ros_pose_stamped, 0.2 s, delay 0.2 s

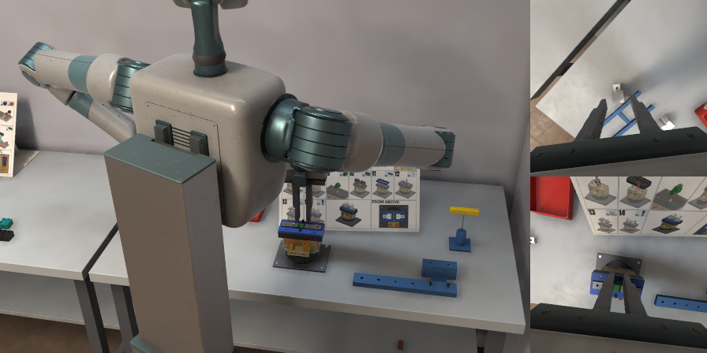R 406 23 979, 0 0 -100, 40 -92 0, 20. L 230 437 914, 0 0 -100, 98 -21 0, 52. Base. Camera -837 -801 2019, 68 52 -52, 59 -81 -4
right_pose: {position: {x: 0.4056, y: 0.0229, z: 0.9786}, orientation: {x: 0.979, y: 0.204, z: -0.001, w: 0.002}}
right_gripper: {position: 0.0196}
left_pose: {position: {x: 0.2296, y: 0.4367, z: 0.9137}, orientation: {x: 0.777, y: 0.629, z: -0.002, w: 0.002}}
left_gripper: {position: 0.0520}
base: {forward: 0.0000, left: 0.0000, turn_left: 0.000}

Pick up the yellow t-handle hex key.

right_pose: {position: {x: 0.4516, y: -0.0394, z: 1.0027}, orientation: {x: 0.979, y: 0.204, z: -0.001, w: 0.002}}
left_pose: {position: {x: 0.2296, y: 0.4366, z: 0.9138}, orientation: {x: 0.777, y: 0.629, z: -0.002, w: 0.002}}
base: {forward: 0.0001, left: 0.0000, turn_left: 0.000}
